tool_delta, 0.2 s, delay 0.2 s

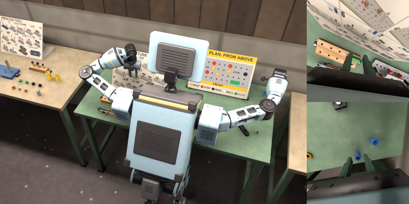R 744 1421 1347, 0 100 0, 33 0 94, 34. L -182 1299 1471, 0 100 0, 99 0 -11, 30. Base. Camera 1468, -3 73 68, 100 4 0

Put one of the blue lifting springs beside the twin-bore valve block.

R500500503500500501466 L500500500
